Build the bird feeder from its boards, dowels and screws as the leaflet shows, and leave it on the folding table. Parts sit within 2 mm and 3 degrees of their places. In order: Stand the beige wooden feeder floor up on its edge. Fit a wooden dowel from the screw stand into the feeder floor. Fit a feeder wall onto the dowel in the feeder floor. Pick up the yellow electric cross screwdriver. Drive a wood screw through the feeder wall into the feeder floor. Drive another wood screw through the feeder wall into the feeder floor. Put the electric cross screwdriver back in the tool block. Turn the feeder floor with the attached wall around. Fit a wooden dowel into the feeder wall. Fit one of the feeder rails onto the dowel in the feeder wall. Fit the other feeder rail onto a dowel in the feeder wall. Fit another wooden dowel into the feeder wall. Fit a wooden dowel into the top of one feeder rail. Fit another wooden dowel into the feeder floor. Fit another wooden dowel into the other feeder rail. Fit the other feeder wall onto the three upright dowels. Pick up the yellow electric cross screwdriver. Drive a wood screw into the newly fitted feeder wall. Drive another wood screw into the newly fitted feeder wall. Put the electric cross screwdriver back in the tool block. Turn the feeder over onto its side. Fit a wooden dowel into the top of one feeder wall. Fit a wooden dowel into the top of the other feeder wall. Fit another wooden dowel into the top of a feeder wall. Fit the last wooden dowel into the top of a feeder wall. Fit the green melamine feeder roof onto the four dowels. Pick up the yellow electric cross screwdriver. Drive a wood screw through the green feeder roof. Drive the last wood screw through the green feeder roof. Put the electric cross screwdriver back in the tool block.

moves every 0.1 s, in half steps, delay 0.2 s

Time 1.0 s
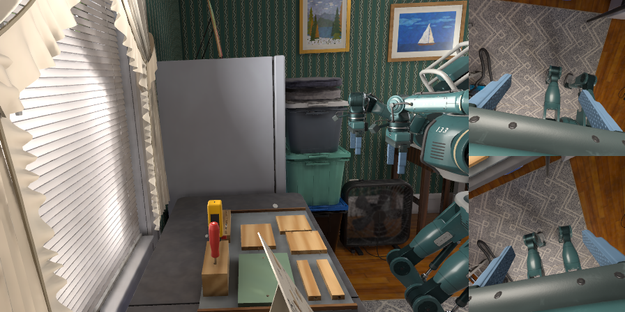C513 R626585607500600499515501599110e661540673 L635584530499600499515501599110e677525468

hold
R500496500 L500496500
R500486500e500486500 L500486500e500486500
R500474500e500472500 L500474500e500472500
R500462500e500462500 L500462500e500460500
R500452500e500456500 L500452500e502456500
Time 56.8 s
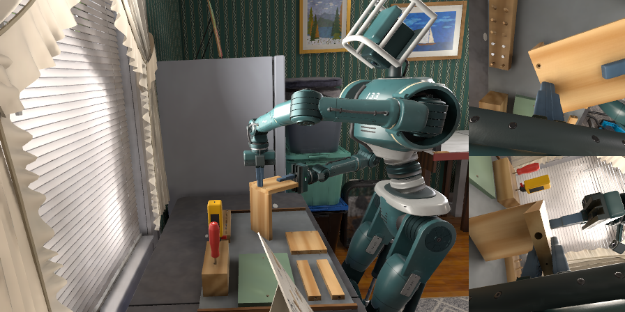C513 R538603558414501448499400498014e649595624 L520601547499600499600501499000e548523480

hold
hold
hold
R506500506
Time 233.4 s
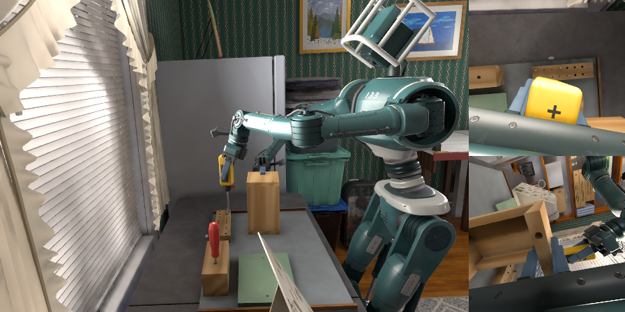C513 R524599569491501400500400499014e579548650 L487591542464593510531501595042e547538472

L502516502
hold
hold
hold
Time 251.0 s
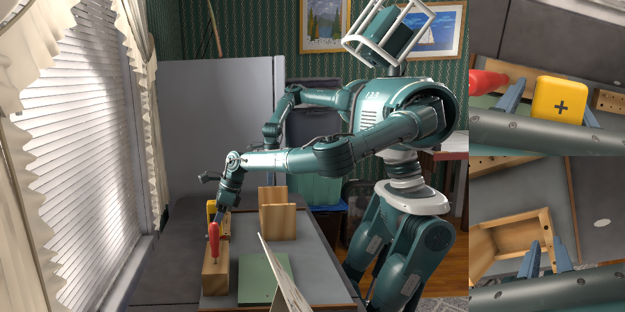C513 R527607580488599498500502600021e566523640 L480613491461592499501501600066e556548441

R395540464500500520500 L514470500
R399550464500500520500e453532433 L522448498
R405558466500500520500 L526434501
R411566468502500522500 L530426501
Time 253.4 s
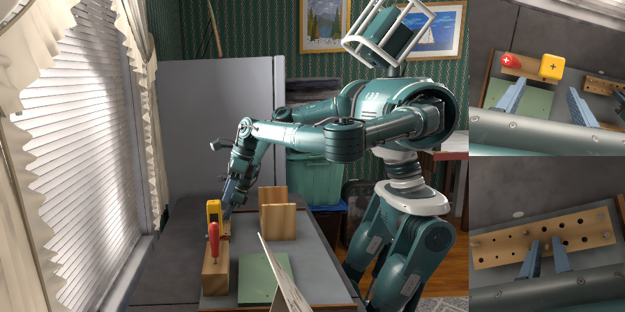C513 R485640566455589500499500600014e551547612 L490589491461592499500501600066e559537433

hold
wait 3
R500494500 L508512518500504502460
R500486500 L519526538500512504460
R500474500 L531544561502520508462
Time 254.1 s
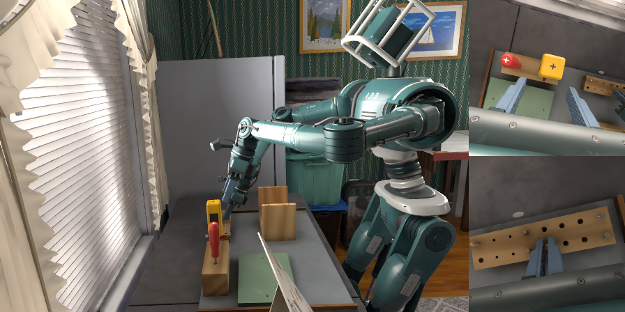C513 R485640566455589500499500600006e551546612 L490589491460592499501501600064e559538433

R500464500 L534558575502526510500
R502458502 L530574579502530510500
R510452504 L518582574504532510500e493538526
R536442509500496500500 L497582570504532510500
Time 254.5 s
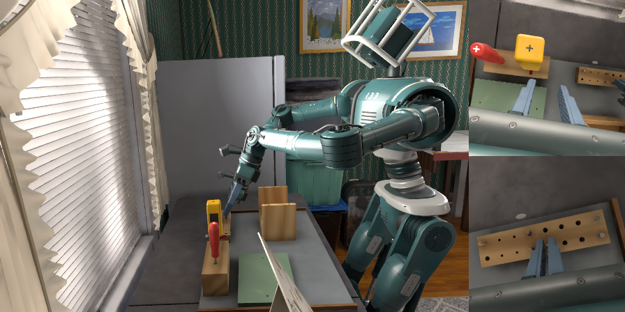C513 R485634566455589500499500600006e551542614 L496599505456589506516501599028e558545436

R564430513500492500500 L477582568504530510500
R582424516500488500500 L459578567504524510500
R588424516500486500500 L447574567502522508500
R590428512500484500500e541448561 L439566567502518508500
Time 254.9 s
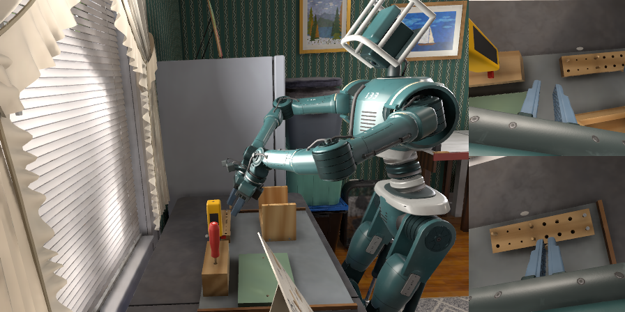C513 R494620568454589498495500600006e555532626 L495617520453586519538500593021e555554446

R594434510500482498500 L437560565502516506500
R602448512500478498500 L445548553502512506500
R606466520500478498500 L459532537502508504500
R607488532500478500500 L478514520
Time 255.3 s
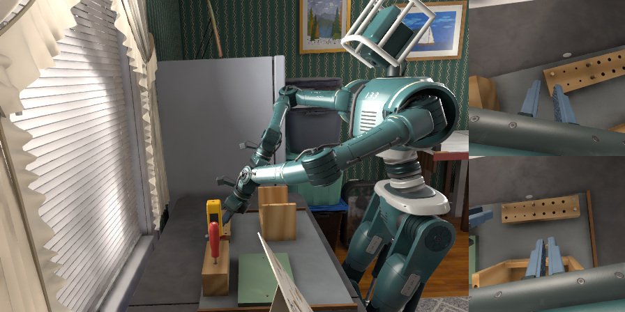C513 R511607570454589493485500599006e562524636 L484629532452584525548501587021e553559460

R605504542500480500500e584528574 L490504506
R591516546500486498500e587536568
R575524544500490498500e585542556
R545524527500494500500 Le498494498
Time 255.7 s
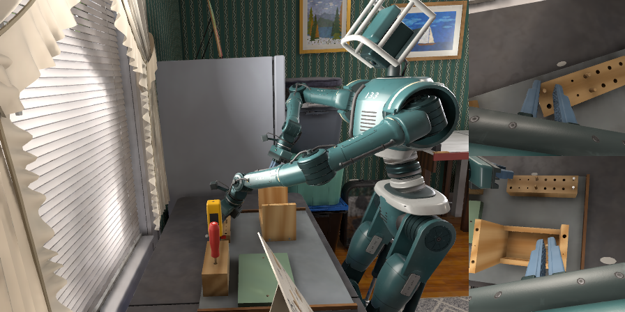C513 R535603577456588485468501595006e582527654 L479634538452583528552501586021e553562470

R518520510
hold
R498506500
hold
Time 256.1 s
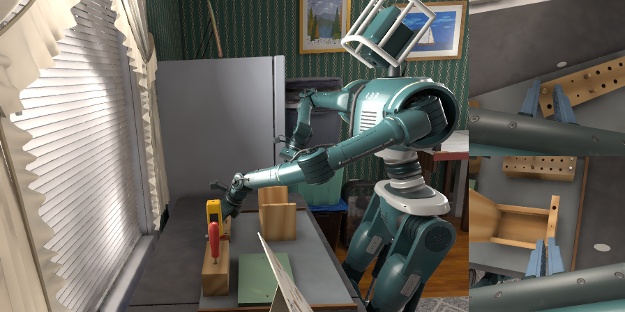C513 R543607582456588483465500594006e588530657 L479634538452583528552501586021e553561470

hold
R500502500 L500508500
R500504500500500498500 L500516500
R500508500 L500524502
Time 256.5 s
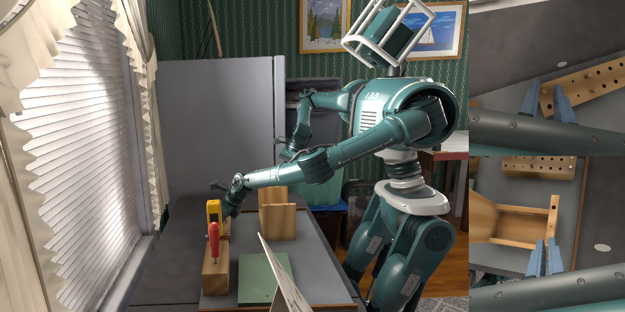C513 R543607582456589483465500594006e588530657 L479634537452583528552501586021e553561470

R500512498 L500524502
R500516498 L500518500
R498516500 L500510498500500500478
R498516500 L500506500
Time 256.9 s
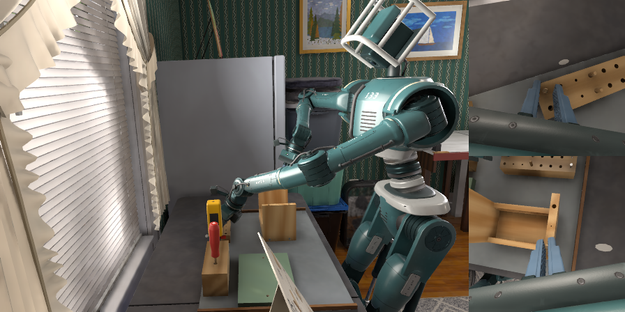C513 R543609582457589484465501594006e587531657 L479638538452583528552501586021e554564472

R498516500
R498516500
hold
hold
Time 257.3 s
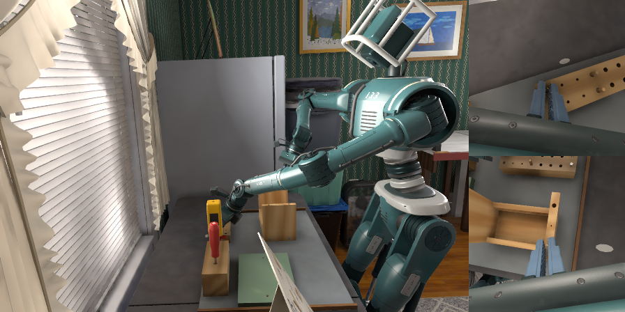C513 R543610582457589484465500594006e587532657 L479639538452583528552501586006e554564473

hold
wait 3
L496504500
hold
hold
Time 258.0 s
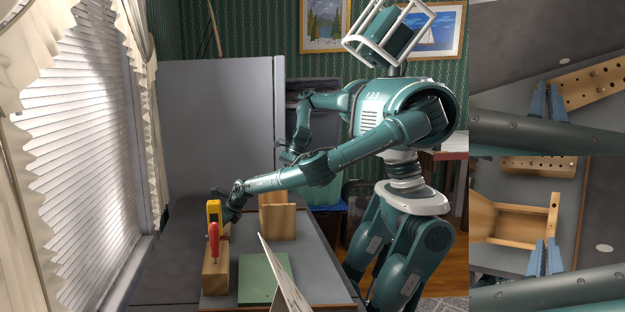C513 R543610582457589484465500594006e587532657 L479639538452583528552501586006e554564473

hold
R500506500500500498510
R500502500500500500509
R500500500
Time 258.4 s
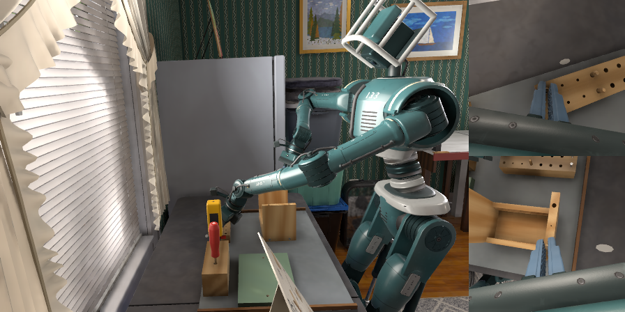C513 R543610582457589484465500594006e587532657 L479639538452583528552501586006e554564473

R500494500
R498484502
R498476502502500496500
R500482506508500478500
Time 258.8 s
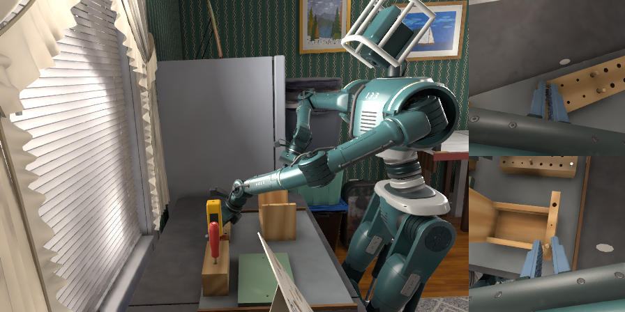C513 R543610582457589484465500594016e587532657 L479639538452583528552501586006e554564473

R500494510515500458500
R498500514519500448500
R500502514519500448500
R502508510513500460500
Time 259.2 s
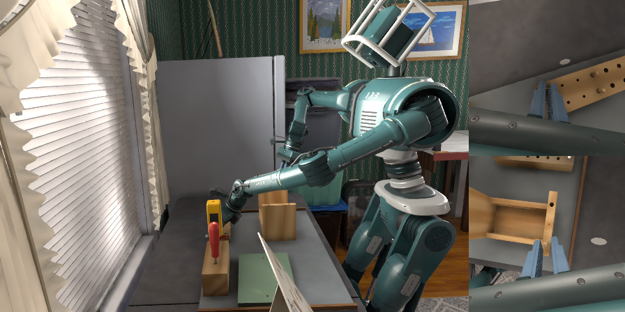C513 R543607584475596490465500594015e581526653 L479639538452583528552501586006e554564473

R502518504509500474500
R502526502504500488500
R500534502
R500544502 L500504500500500500500
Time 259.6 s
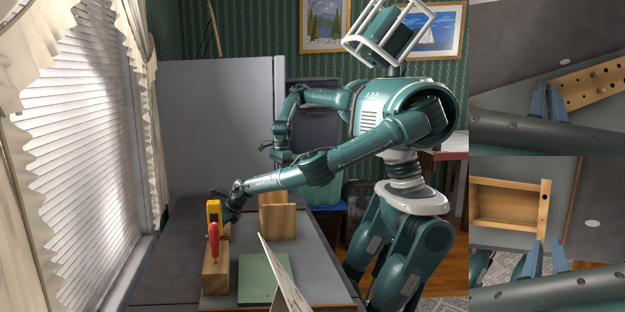C513 R543608585498600499465501594015e574524648 L479639538452583528552501586006e554564473

R500550502
R500552502
R500550502
R500548502
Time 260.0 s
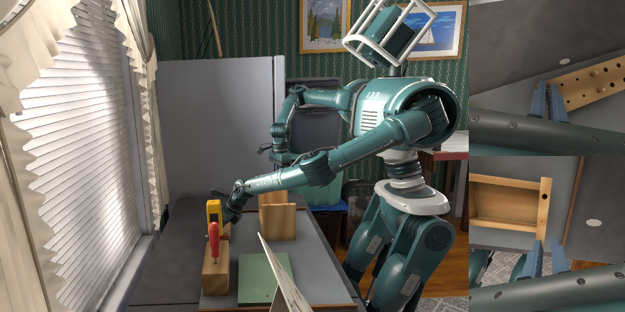C513 R543611585500600499465501594015e573525647 L479639538451583528552501586006e554564473

R496504502500500500500
hold
hold
R500504500
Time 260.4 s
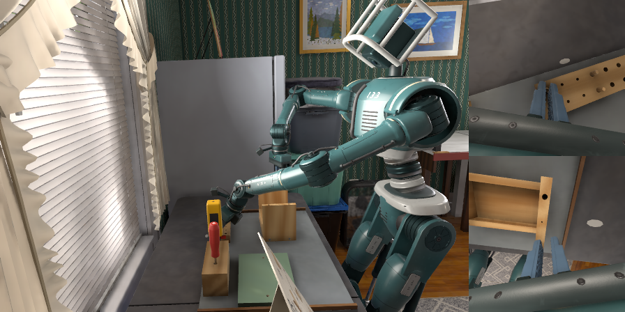C513 R543612585500600498465502594015e574526648 L479639538451583528552501586006e554564473

hold
R500502500
R504490500 L500498498
R502474500502500500507 L500490498
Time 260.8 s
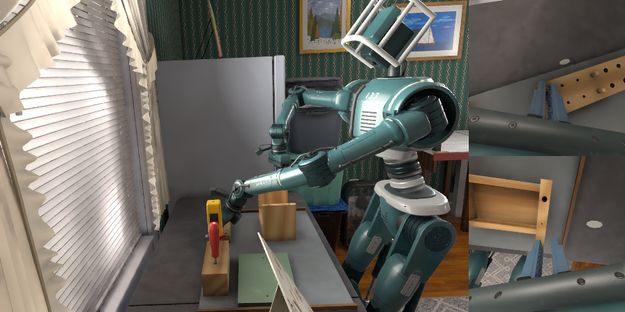C513 R542612585500600498465502594015e573526647 L479639538452583528552501586006e554564473

R476454491498498508500 L500476498
R444446481494494518500 L500464500
R417470470492492520500 L500458500
R401504462492492520500e461500465 L504448500500498500500
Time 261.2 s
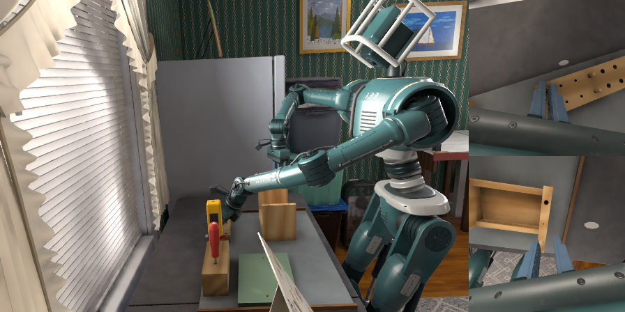C513 R539605584496600497464501593022e574524648 L479636537452583528552501586006e554563471

R397532460492494518500e453514457 L522430498500496500500
R401544460492494518500e453524453 L544410499500492500500
R407552458492494516500 L570412497500492500500
R409558458492494516500 L588422498500492498500
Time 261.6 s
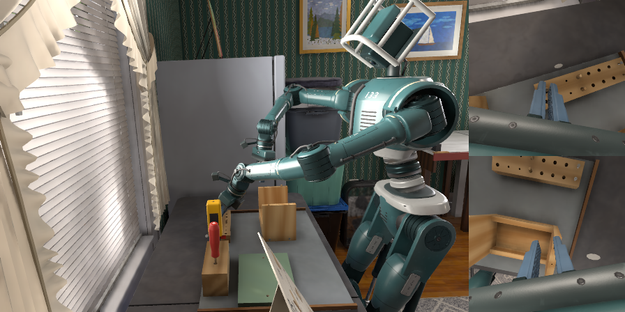C513 R519607576483598491459501591022e567524642 L482623537450583527550501587006e552558465

R411562456492494518500 L600434496500492498500
R417566458494494518500 L604444496500492500500e505478460
R421570456492494518500 L610458496498492500500e505484472
R427572454492492518500 L612472496498490498500e504494482
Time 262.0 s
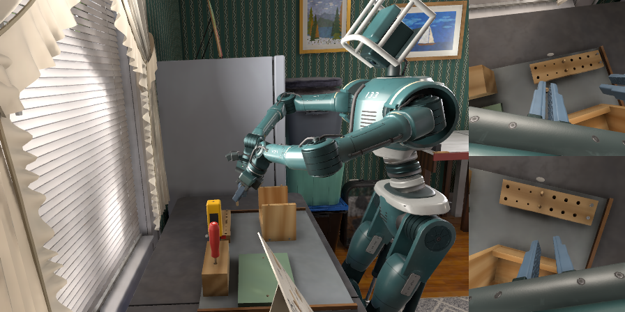C513 R498621567472595484454501589022e556535627 L503605536448582524543501590006e553550451

R445562461492494518500 L602502496500488498500e506514492
R465546471494496516500 L580530498500488498500e506528502
R480526484 L548534499
L516524500
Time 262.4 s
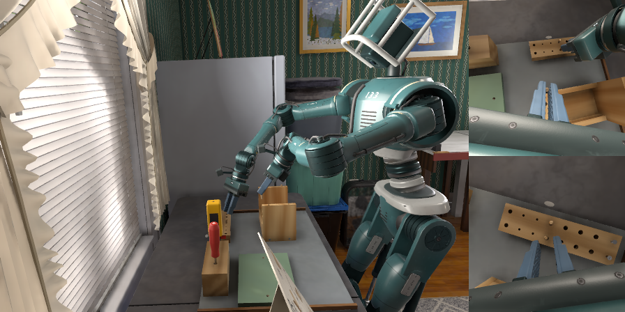C513 R487633558462590478450501587022e553546617 L523604535447582520536500593006e554552449

L504514500500500500500
hold
hold
hold
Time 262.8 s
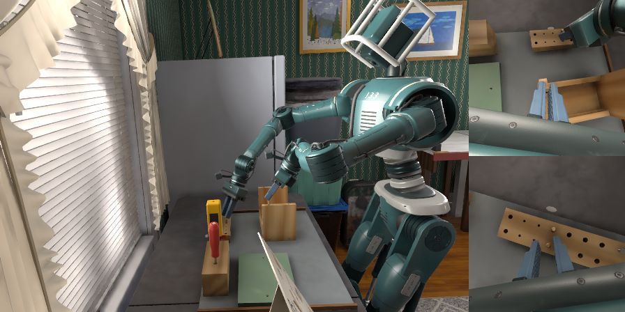C513 R486634558461589477450500587022e552546616 L526607535446582520535500594006e554554449

R500502500
hold
L500498502
hold
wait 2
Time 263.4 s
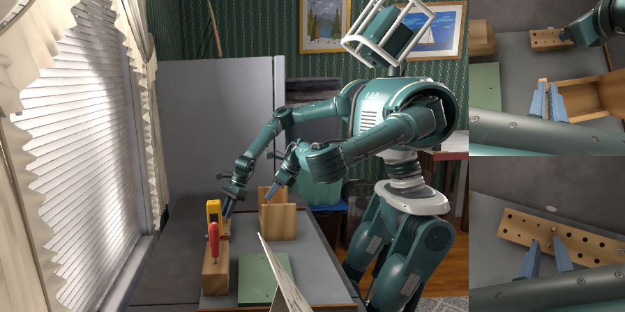C513 R486634558461589477450500587022e552547616 L526607536447582520535500594006e554554449

R498514500500498500500 L500502500
R498526500 L498504498500500502500
R498528500 L498508498
R500520500500500502478 L498512500
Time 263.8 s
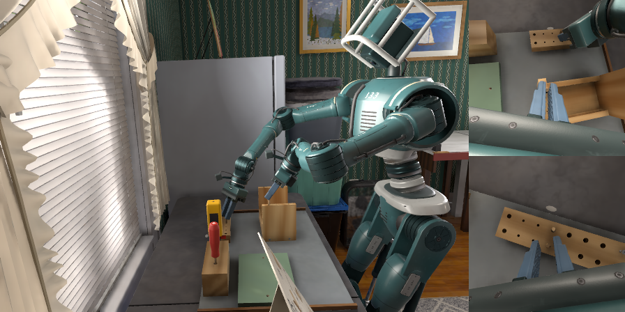C513 R485637558461589477449500586022e552548615 L526607536446582520535501594006e554554449

R500510500 L498516500
L498516500
L498518500
L498518500
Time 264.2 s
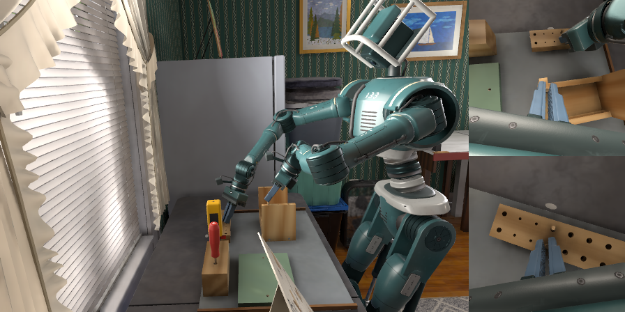C513 R486640558461589477449500586007e553550614 L525609535445581520535501594006e555555449

hold
L498516500
hold
hold
hold
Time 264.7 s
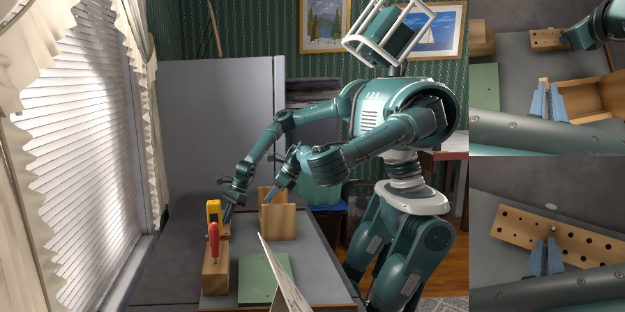C513 R486640558461589477449500586006e553550614 L525609535445581520535501594006e555556449

R498502500
R498504500
hold
hold
R498502502
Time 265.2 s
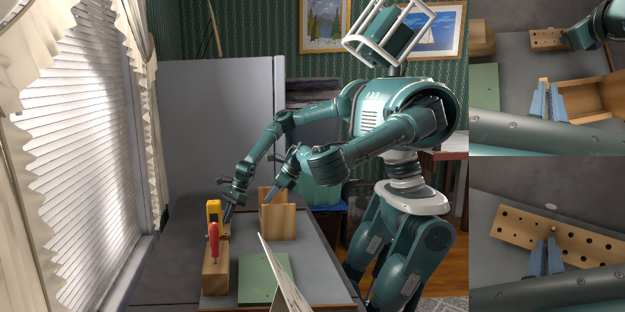C513 R486640558461589477449500586006e553550614 L525609535445581520535501594006e555556449

hold
L498514500500500498510
L498508500500500498509
L498498500500500500500
R498502500500500500500 L500490500500500502500
L500494500
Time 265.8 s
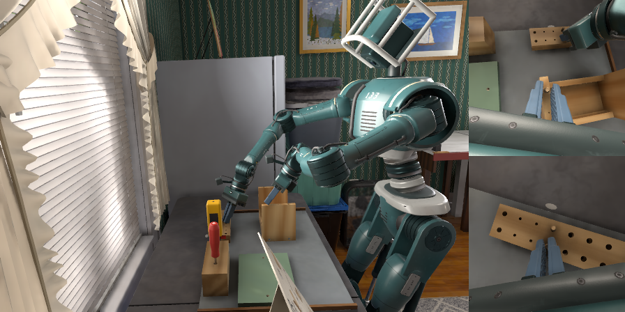C513 R485640558461589477449500586006e553550614 L525611535446582520535500594015e555556449

L500488500
L500478500498500494500
L498484494490500478500
L498496492485500460500e484466518
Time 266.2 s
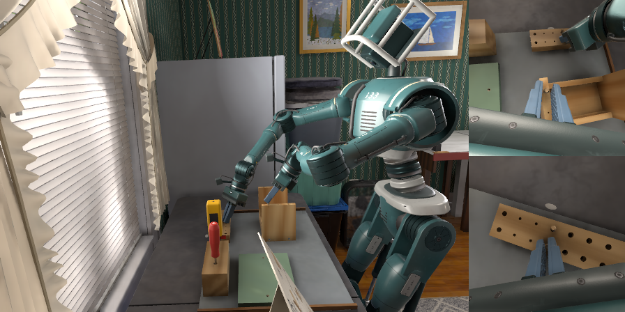C513 R485640558461589477449500586006e553550614 L525609535445581520535501594015e555555449

L500502490483500450500
L502502490483500450500
L502500490483500450500
L502502490483500452500
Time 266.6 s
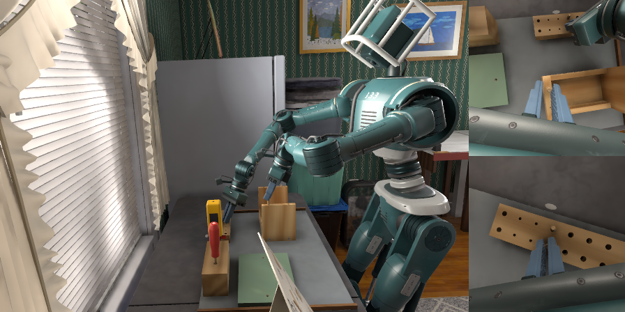C513 R485640558461589477449500586006e553550614 L525607533471595510535501594015e552549454

L502510494489500468500
L502522498494500486500
L502530498498500496500
L500538498
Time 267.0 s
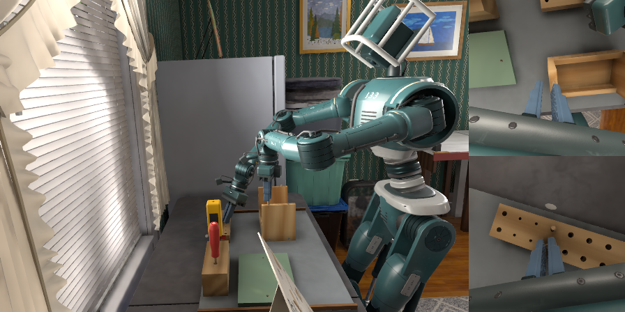C513 R485640558461589477449500586006e553550614 L525608532498600500535501594015e550549460

L500548498
L500552498
L500554498
L500554498
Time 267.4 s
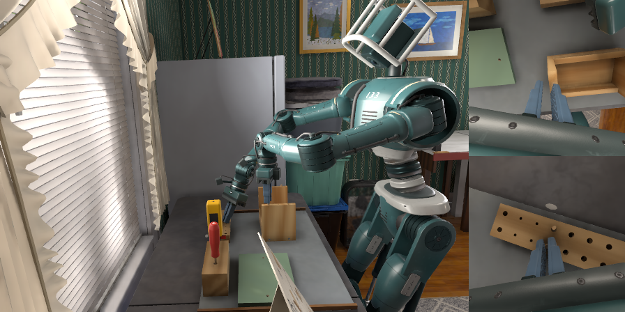C513 R486640558461589477449500586006e553550614 L525611532499600500536500593015e551550460

L500552496
hold
hold
R496498502 L500536498
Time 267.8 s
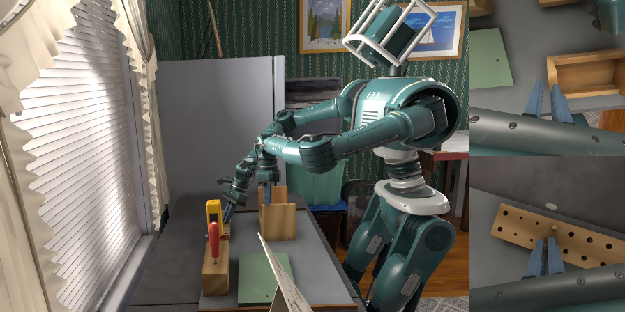C513 R486640558460589477449500586006e553550614 L525612532499600501536499593014e551551460

R496488502 L502520496
R496476502 L502494496e496484500
R498466500 L504466488498500502507e496474488
R500456502 L511448460502500508500
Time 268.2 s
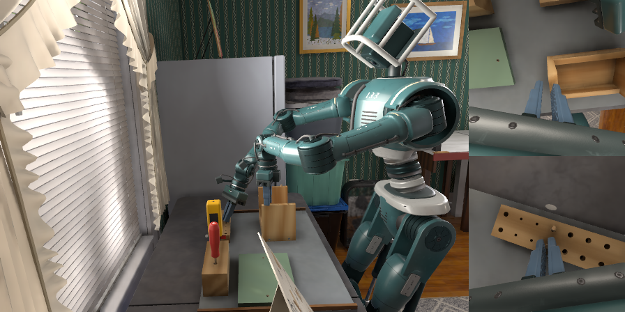C513 R485638558461589477449500586006e553550615 L525612532499600500536500593015e551551460

R504450504 L513448434504502512500
R516434518500504500500 L475446445508504516500
R529418537500510500500 L429440474510504518500
R549420551500510500500 L400442506508504520500
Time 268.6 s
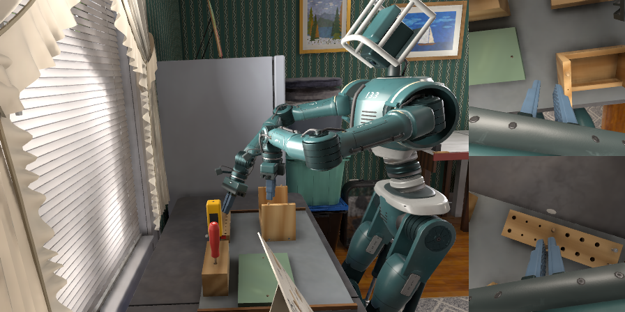C513 R486626559460589477450500587006e553541620 L525601521492600503537500593022e553545448

R567432555498508498500 L393452524508504520500e485474532
R581442558498508498500 L389462538510504520500e483478546
R587450558500508498500 L389472546510504522500e483484556
R593462556500510500500 L391488554509506524500e485494564
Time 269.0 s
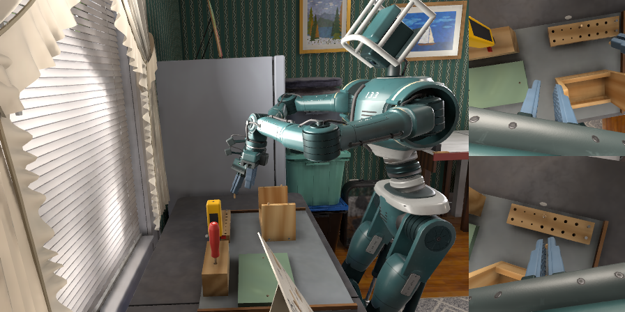C513 R499610570459589479456501590006e563531637 L503590525479597510540499592022e550539453

R595474552500510500500 L395506560511506526500
R591494540500510498500e563496551 L405530566513506528500
R579512526500510498500e543504531 L420552570513506530500
R550522513 L443576569513506530500
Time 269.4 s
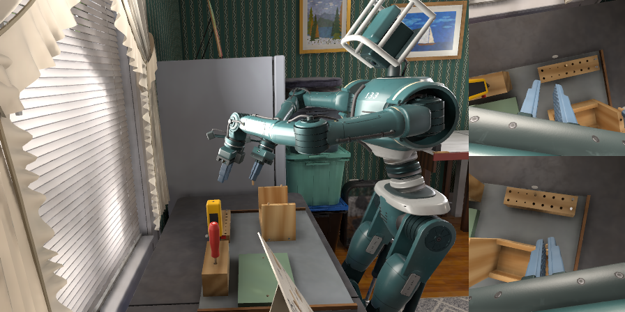C513 R516604580457588481462501592006e574529649 L484590535465592517543500590022e548539463

R520520506 L465592563513506528500
L489604556513506526500
R498504500 L505606548511506524500
L517608542510504522500
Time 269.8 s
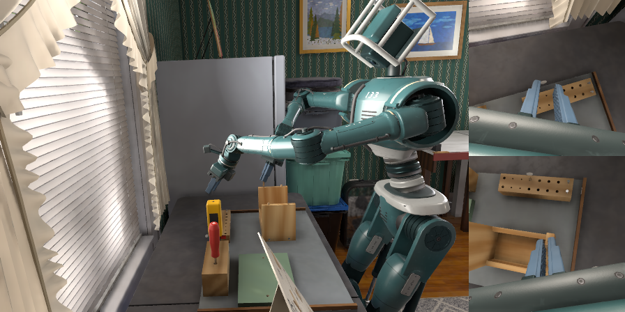C513 R525607582457589483465501594006e581530653 L474608551448580529548500588022e550552477

L523604539510504520500
L523586531508504516500e526552523
L520564522506504512500e520536520
L512534512
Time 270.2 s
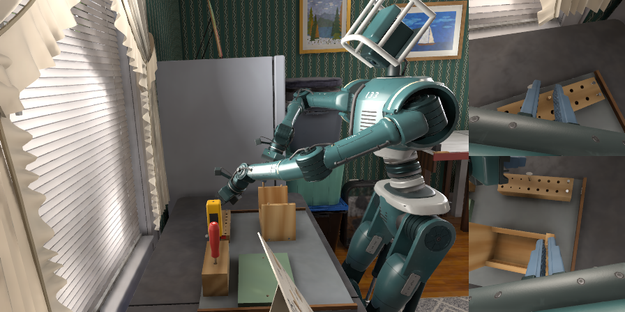C513 R524607582457589483465501594006e581530653 L478629558438570535551501586022e555565482

hold
L500502500
L500502500
hold
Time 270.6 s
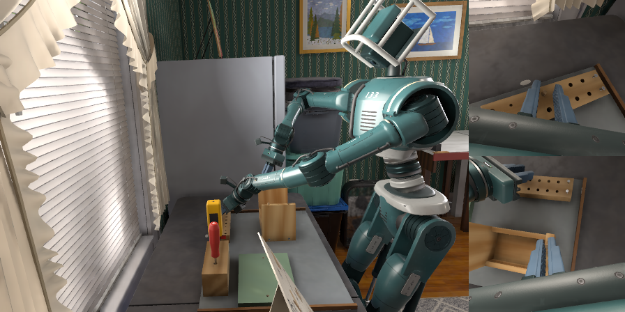C513 R524607582457589483465501594006e581530653 L479633560437568537552501586022e557568484

hold
hold
R502500498
hold
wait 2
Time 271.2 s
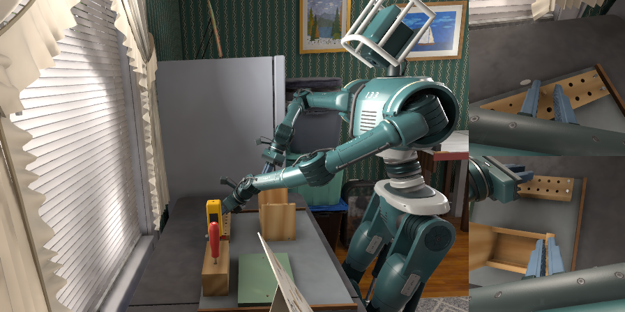C513 R525607582457589483465501594006e580530653 L479633560437568537552501586022e557568484

R502502500502502500500 L500508500
R502504502 L500516500
R502508502 L500524500
R500512502 L498524502
R498516500 L500520502
